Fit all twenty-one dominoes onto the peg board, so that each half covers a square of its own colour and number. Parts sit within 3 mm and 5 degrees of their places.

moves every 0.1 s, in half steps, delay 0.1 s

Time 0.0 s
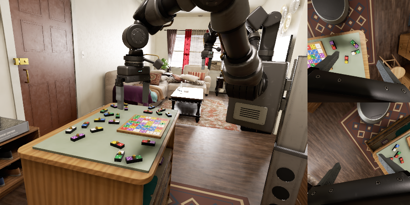C515 R599522590500600500440500420110e660453576 L485544397500600500440500420110e532461356

hold
B500500504
B502500515
B504500530
R496500499 L499502496 B505500544
B506500555
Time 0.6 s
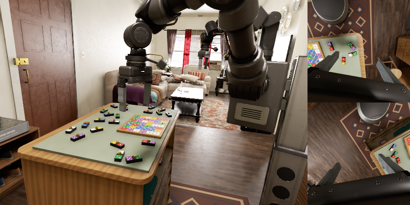C515 R590522588500600500445500417110e654453578 L488543389500600500445500417110e535461353

R497498496 B507500564
L502498498 B508501571
R500500498 B509501574
B509501574
B508501569
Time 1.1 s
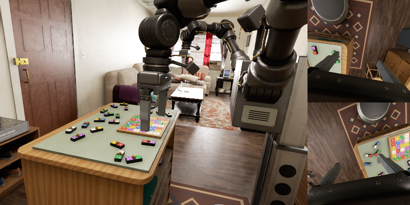C515 R552522574500600500468500405110e619453580 L504543355500600500468500405110e559461333

B507500562
L502500500 B506500554
B505500543
R503500504 L500500502 B504500529
B502500514
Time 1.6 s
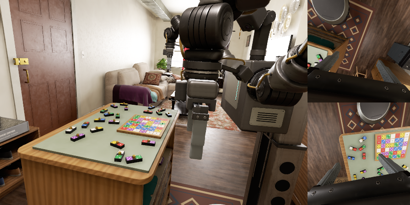C515 R526522556500600500487500401110e587453576 L523544332500600500488500401110e583461321

R503500506 L497498505 B505500510
B514500519
R498500500 B526501536
L493504497 B536502552
R487504492 L493506493 B543502562
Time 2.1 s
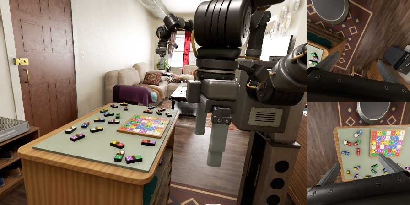C515 R510522549499600500497500400110e572453573 L527543325499600500497500400110e587461319

B546503565
L504500499 B545503565
B540502558
B532502545
L502498502 B522501531
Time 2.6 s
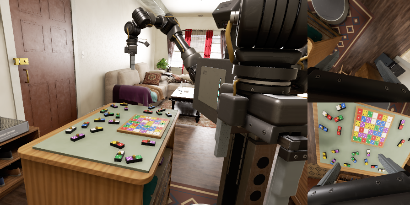C515 R466522518500600500520500402110e521453557 L535544305500600500520500402110e597461313

R505498503 L502498502 B510500514
R507496507 L503496504
hold
hold
R498502498 L498502498
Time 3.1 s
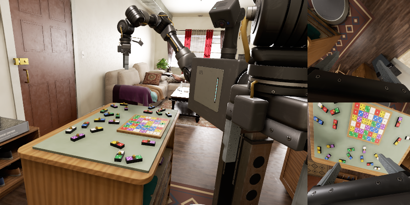C515 R461522513500600500523500403110e510453551 L538543302500600500524500403110e598461312

L495504497
hold
hold
hold
hold
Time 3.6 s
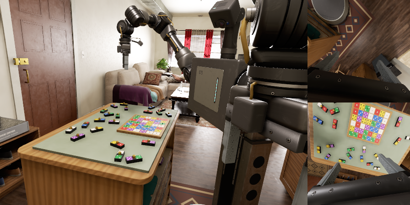C515 R461522512500600500524500403110e510453551 L537544302500600500524500403110e598461312

hold
R500498498 L500498498
R500486500e500488500 L500486500e500488500
R500470502e500472500 L500472502e500472500
R500458502e500458500 L500458502e500458500
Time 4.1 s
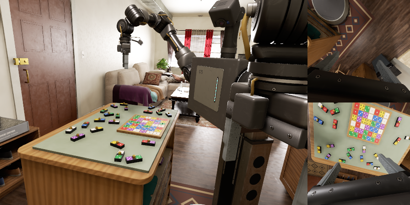C515 R460520512500600500523500403110e510452551 L537542302500600500524500403110e599460313

R500448500e502452498 L502448500e501452504
R500448500e501452496 L500448500e501452504
R500452500e502454498 L500452500e500454502
R500458500e500458500 L500458500e500458500
R500458500e500458500 L500456500e500458500
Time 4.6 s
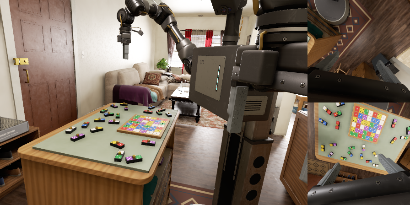C515 R461507512500600500524500403110e511440550 L537529302500600500524500403110e599448313

R500458500e500458500 L500458500e500458500
R500460500e500458500 L500460500e500458498
R500458500e500458502 L500460500e500458498
R500464500e499460504 L500464500e499460496
R500476500e497470507 L500476500e499470494
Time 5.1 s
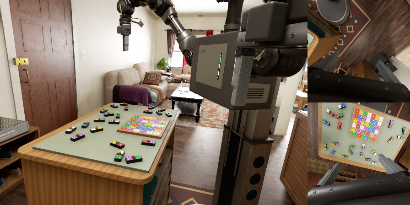C515 R460496512500600500524500403110e511429550 L537518302500600500524500403110e599437313

hold
hold
hold
hold
hold
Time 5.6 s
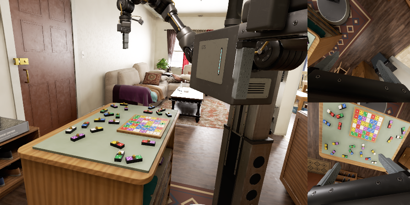C515 R460494512500600500524500403110e510425551 L537516302500600500524500403110e598433312

hold
L502500500
L508504497502504502500
L513512494505508503500
L519518491505512503500
L523524490505516505500
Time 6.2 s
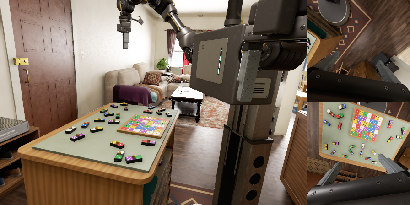C515 R460494512500600500524500403110e510425551 L539517301499600502520502402110e601434311

L525532492507520507500
L525542494510524509500
L524550498512528510500
L523558504512534512500e541568469
L518566513512540514500e539578467
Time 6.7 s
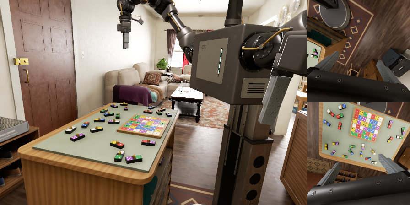C515 R460494512500600500524500403110e510425551 L545528300492599511498511401110e610445306

L510572523513546516500e531586466
L499578533513552520500e519594466
L489580546514560522500e511596468
L477580559510564525500e495598470
L467578570509570527500e477602471
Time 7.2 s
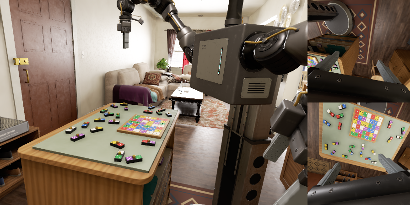C515 R461494512500600500524500403110e510425551 L546548308485594529450518415110e617468297

L457572582509576531500e465604471
L450564589508582533500e445596475
L445554596504588536500
Re500500498 L446546600500590538500e416574486
L446534602496592539500e407558491
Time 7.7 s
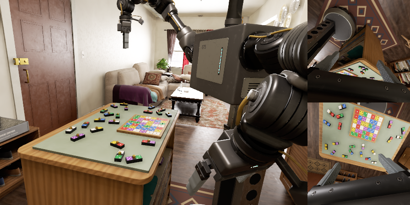C515 R461494512500600500524500403110e510425551 L534566331487588546404499473110e605494290

L445522598495596541500e396542497
L453518593493596542500e389526502
L458512586489596540500e386510509
L464506575486596539500e389494514
L470500562484594537500e388476519
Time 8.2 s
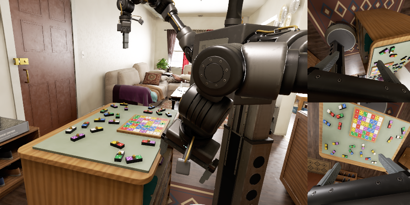C515 R460494512500600500524500403110e510425551 L521571356497588548425467557110e578504290

L476498549482590536500e398462523
L480496536479586532500e405452528
L484494523478584526500e410444533
L486494511477578522500e424444533
L486490500477572520500e435440537
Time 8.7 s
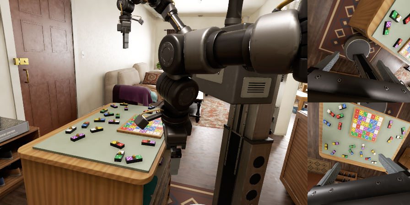C515 R460494512500600500524500403110e510425551 L515571366504595530500470595110e551494297

L487488492478564516500e449440533
R502498500 L488488488478556514500e457440532
L491490485479550510500e463446533
L491488483481542507500e470452529
L491488485485534505500e476460528
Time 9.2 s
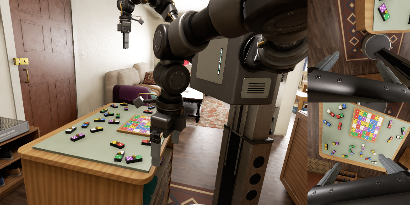C515 R461494512500600500524500403110e510425551 L512568363502600509553491584110e538479306

L492490487487526504500e483468519
L496492488490518504500e490478514
L499494492494510501500e495486507
L499498496498504500500e497492507
Le499496504
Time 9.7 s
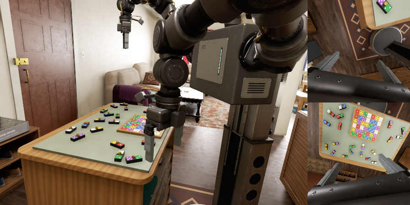C515 R461494512500600500524500403110e510425551 L511566360500600500568500574110e534471311

hold
hold
R496502503500494500460 L502504502500500500460
R493508507500486500460 L507512503500500500460
R483522517500470500460 L515534506500500500460
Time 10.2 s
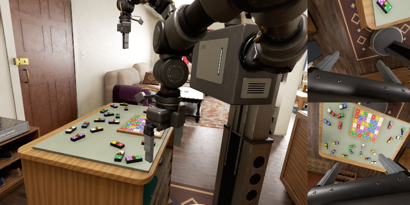C515 R460495513500600500526500404110e510425551 L511566361500600500568500574110e534471311

R472536527500452500460 L521558507
R461550535500434500460 L524580508500500500460
R454562538500422500460e477524508 L522588509502500500460
R452570542500418500460e469532511 L517574505500500500460
R452576542500418502470e463546518 L511548502500498500473
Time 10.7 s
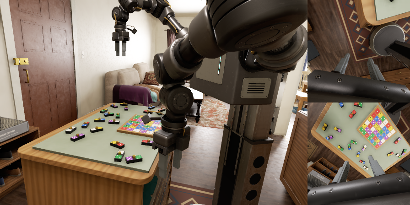C515 R451507521500600500572500431049e505430553 L516584362500600500568500574045e530484311

R454582542500418502500e457560523 L504522501
R453590544500416502500e457564519 L502508502
R453594544500418500500e457568519 L500500502
R452600542500416500500e457578519
R452606540500416502500e456586517
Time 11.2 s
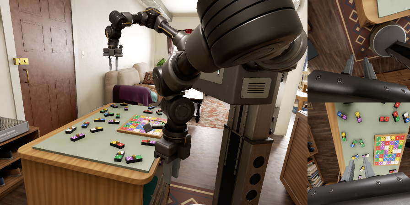C515 R439530532501600500600499499026e494445558 L517589363500600500567500574026e528489311

R452612542500416502500e460590515
R452616542500418502500e461592509
R452622542500418502500e462600502
R452630540500416502500e463606494
R454632540500418500500e463610482
